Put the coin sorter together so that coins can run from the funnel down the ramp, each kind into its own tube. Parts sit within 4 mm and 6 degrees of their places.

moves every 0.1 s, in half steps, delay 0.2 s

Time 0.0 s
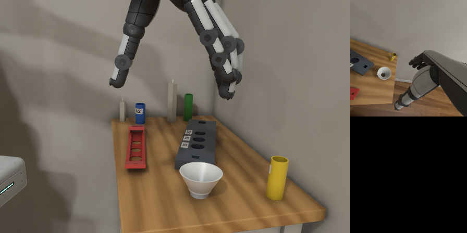C517 R500518358500600500599500487136t521485675i530648677m506649678r482650673l460647646e364442363

hold
R498500499i499500500m500498500
Ri497500500m500473498r500485502l500497502
Ri494500500m501437479r501441491l502469509
Ri493500499m502423446r502416458l509424494
Rm503444439r503429424l511414454
Rm502477456r501468434l507445436
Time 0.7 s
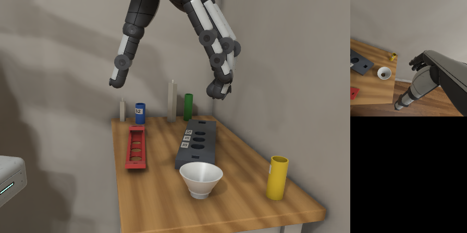C517 R500518358500600500599500487119t521485675i525648677m506601666r483608670l461627654e364442363

Rm501495483r501494465l501486451
Rm500499491l500502478
Rt500502501i500503499m500500494r501500497l501501492
R501484498
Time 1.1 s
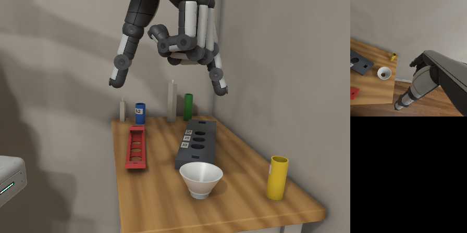C517 R500518358500600500599500487097t521484675i522643678m509562611r485557596l469555591e363442363

R501460498l501500498
R500430500
R498410499l500500499
R498398499
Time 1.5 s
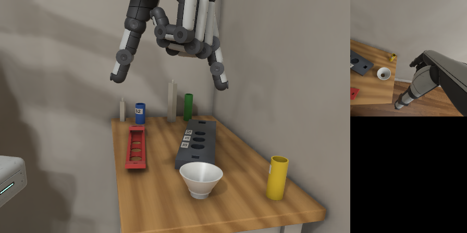C517 R500512358500600500599500487095t522487676i522643678m509562606r486557594l470555586e363442363

R500394500
R501392498
R501392498t500502501i499501500
R502420480500494500500t500508501i499496500
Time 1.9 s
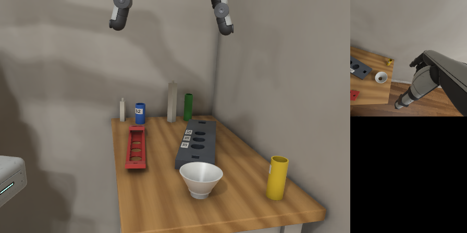C517 R500490358501600500599499487095t521486676i522643678m509562606r486557594l470555585e364442363

R505466454500484500500t500514501i500490500
R511524441501478502500t500512500i500488500
R515566440502476501500t500506499i500489500
R524592453500476500500t500504499i500489500
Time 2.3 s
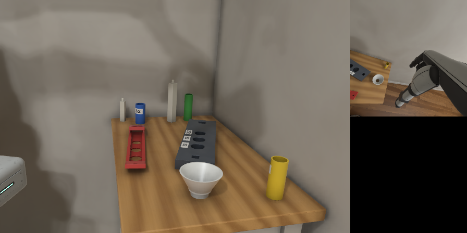C517 R500477354501600499600499493085t521494678i521638678m509562606r486557594l470555585e368441364

R532596468500476500500t500509500i500489500
R542596485500476500500t500511500i500489500
R548596499501476498500t500510500i500489500
R554590515501478498500t500509500i500489500
